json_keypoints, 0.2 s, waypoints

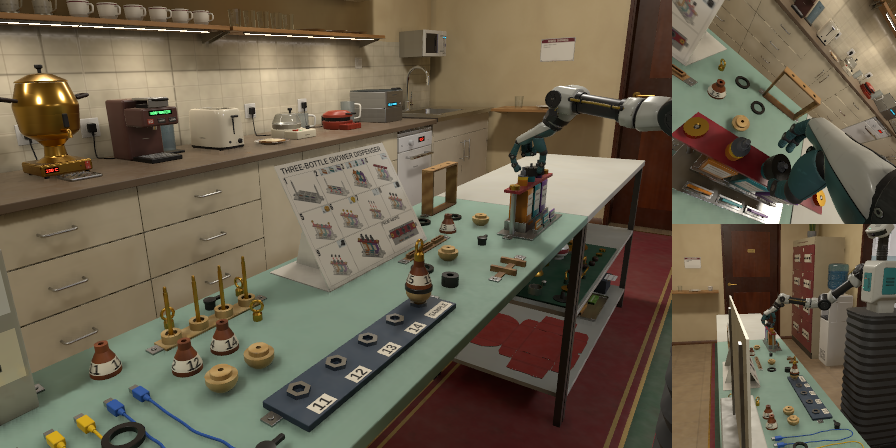R 578 -513 172, -1 -7 -100, 100 -6 0, 48, tips 15 14 124, 24 77 125, 6 78 125, -10 40 65, -21 39 59. Base. Camera 117 958 459, 60 -74 -29, -78 -62 -3
{"arm": {"points": [579.0, -503.9, 291.9, 544.4, -510.8, 172.2, 612.3, -514.7, 172.2], "thumb": [14.9, 14.3, 124.4], "index": [23.6, 77.1, 125.5], "middle": [6.0, 77.7, 125.1], "ring": [-9.9, 40.1, 64.9], "little": [-21.3, 39.1, 58.5]}, "base": [0.0, 0.0, 0.000]}

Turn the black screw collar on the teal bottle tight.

{"arm": {"points": [588.9, -506.9, 294.6, 555.2, -504.8, 174.7, 621.8, -508.6, 174.5], "thumb": [14.7, 15.4, 124.3], "index": [23.6, 77.0, 125.5], "middle": [5.9, 77.6, 125.1], "ring": [-10.0, 40.2, 65.4], "little": [-21.3, 39.1, 59.5]}, "base": [0.0, 0.1, 0.000]}
